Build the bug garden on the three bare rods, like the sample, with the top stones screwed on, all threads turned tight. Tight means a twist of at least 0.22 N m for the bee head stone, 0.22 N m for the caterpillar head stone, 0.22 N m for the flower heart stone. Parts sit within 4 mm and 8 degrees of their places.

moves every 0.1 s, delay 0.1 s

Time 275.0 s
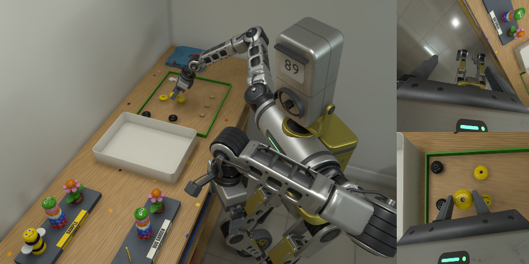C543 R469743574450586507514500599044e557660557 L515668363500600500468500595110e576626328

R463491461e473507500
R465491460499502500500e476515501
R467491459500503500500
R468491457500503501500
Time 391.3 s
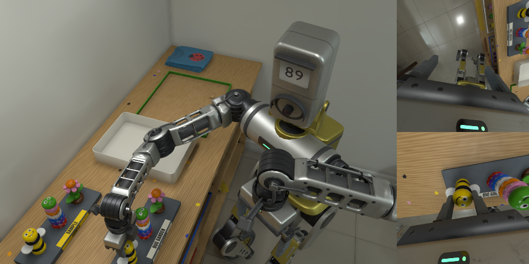C543 R446738376500600500538500592043e469692444 L534668348500600500440500580110e604627334

R502499500500552500500
R502499499500552500500
R501499499500548500500
R501499499500542500500
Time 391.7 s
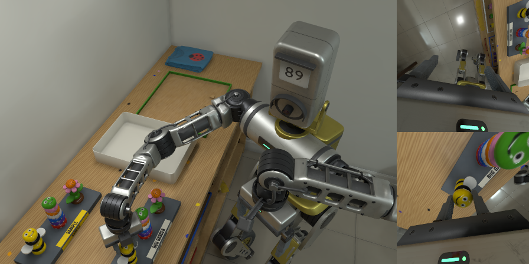C543 R446738376500600500592500539043e469693443 L534668349500600500440500580110e604627334

R501499499499530500500
R501499499499514500500
hold
hold
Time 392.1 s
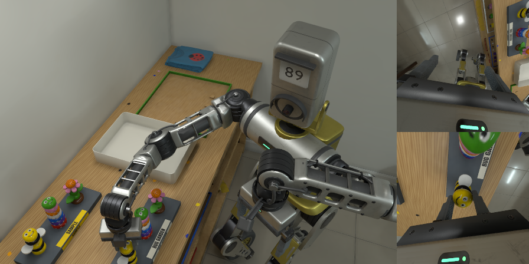C543 R446738376500600500600500504043e470694443 L534668349500600500440500580110e604627334

R501499499500499500510
hold
hold
R499500501500500500500
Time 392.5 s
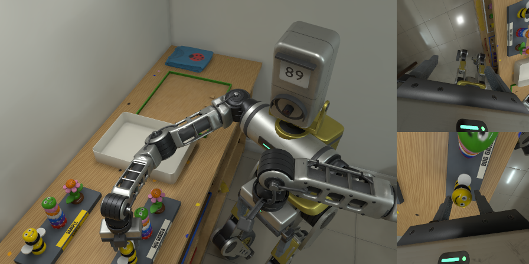C543 R446737376500600500600500504053e470694443 L534668348500600500440500580110e604627334

R499500501500499500500
R500500500500492500500
R500501500500484500500
R500501500500474500500
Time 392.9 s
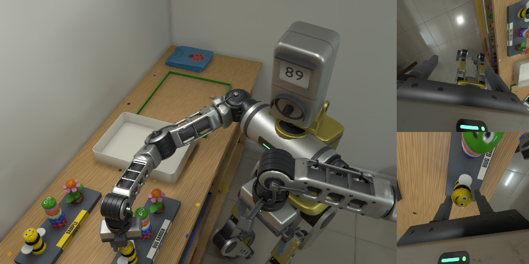C543 R446738376500600500599500513053e470694443 L534668348500600500440500580110e604627334

R500500500500465500500
R500500500500456500500
R500500500500449500500
R500500500500446500500e500500500
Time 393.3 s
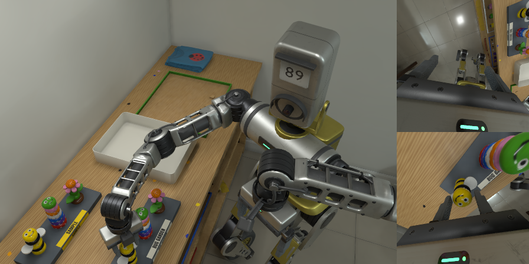C543 R446738376500600500576500565053e469693444 L534668348500600500440500580110e604627334

R500500500500445500500
R500500500500445500500
R499500500500445500500
R500500500500445500500
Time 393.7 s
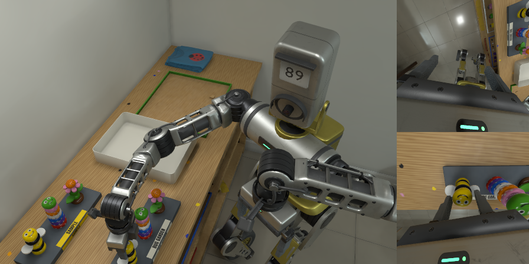C543 R446738376500600500504500600053e469692444 L534668348500600500440500580110e604627334

R500500500500445500500
R500500500500446500500
R500500500500446500500
R500500500500445500500
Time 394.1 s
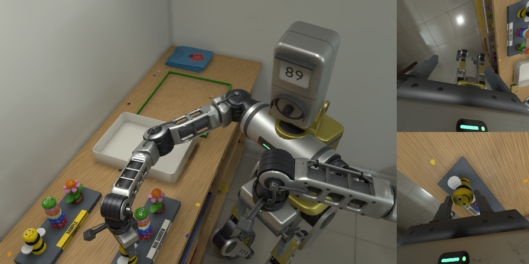C543 R446738376500600500429500571053e468690444 L534668348500600500440500580110e604627334

R500500500500445500500
R500500500500445500500
R500500500500445500500
R500500500500446500500
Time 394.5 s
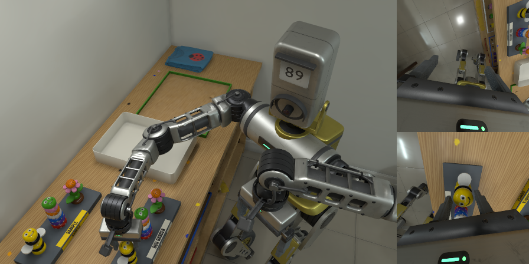C543 R446738376500600500400500495053e468689444 L534668348500600500440500580110e604627334

R500500500500446500500
R500499500500445499500
R500499500500445500500
R500500500500445500500
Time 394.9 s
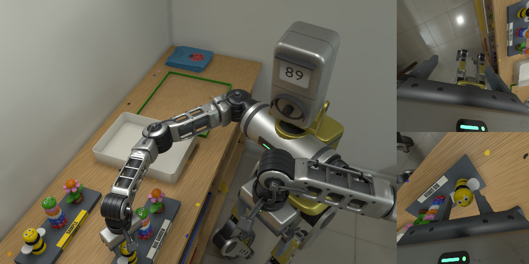C543 R446738376500600500436500423053e468687445 L534668348500600500440500580110e604627334

R500500500500445500500
R500500500500446500500
R500500500500446500500
R500500500500445500500
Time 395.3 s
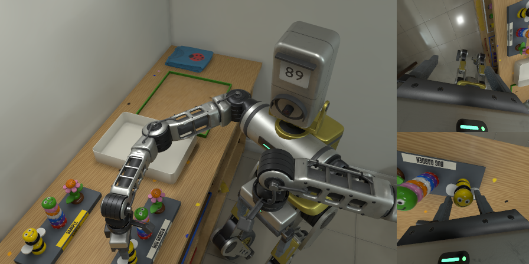C543 R446738376500600500513500401053e467686445 L534668348500600500440500580110e604627334

R500500500500446500500
R500500500500452500500
R500500500500461500500
R500500500500477500500
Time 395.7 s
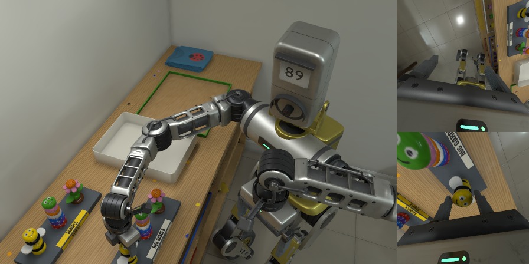C543 R446738376500600500578500437053e467685445 L534668348500600500440500580110e604627334

hold
hold
R500500500500500500477
hold
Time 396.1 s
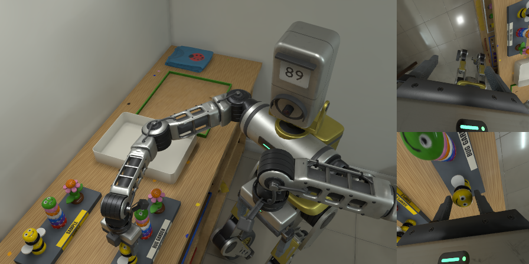C543 R446738376500600500585500448050e467685445 L534668348500600500440500580110e604627334

hold
hold
R501500499500503500500
R501500499500515500500
R501500499500529500500
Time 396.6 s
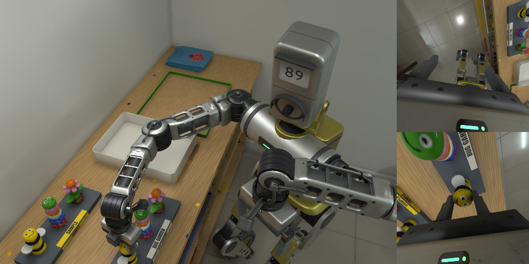C543 R446738376500600500584500446044e467685445 L534668349500600500440500580110e604627334

R501500500500541500500e500504499
R501500500500548500500
R500500500500550500500
R500500500500550500500
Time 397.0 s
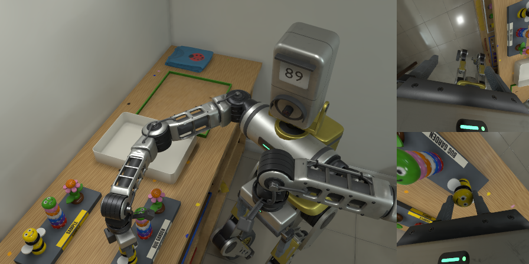C543 R446738376500600500542500409044e467686445 L534668348500600500440500580110e604627335

R500500500500551500500
R500500500500551500500
R500500500500550500500
R500500500500550500500
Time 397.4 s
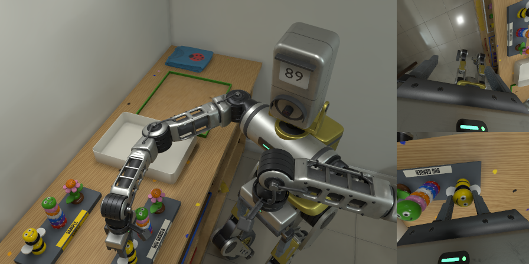C543 R446738376500600500468500405044e468687445 L534668348500600500440500580110e604627335

R500500501500551500500
R500500501500551500500
R500500501500551500500e501505500
R500500501500551500500
